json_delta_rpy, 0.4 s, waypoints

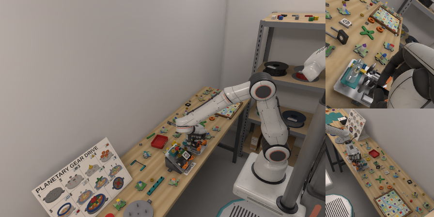R 509 36 89, 6 -5 -100, -4 -100 5, 1, tips 25 50 154, 26 81 156, 9 64 89, -14 60 80, -31 60 72. Base. Camera 3 916 1004, 54 -65 -54, -80 -60 -8

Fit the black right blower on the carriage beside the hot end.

{"arm": {"position": {"x": -0.1, "y": 0.3, "z": -28.0}, "rotation": {"roll": 0.1, "pitch": -0.6, "yaw": -0.5}, "thumb": {"thumb_x": 1.8, "thumb_y": 6.0, "thumb_z": -3.0}, "index": {"index_x": 1.0, "index_y": -5.1, "index_z": -2.5}, "middle": {"middle_x": 0.0, "middle_y": 0.0, "middle_z": -0.1}, "ring": {"ring_x": 0.0, "ring_y": 0.8, "ring_z": -0.9}, "little": {"little_x": 0.5, "little_y": 0.0, "little_z": -0.1}}}
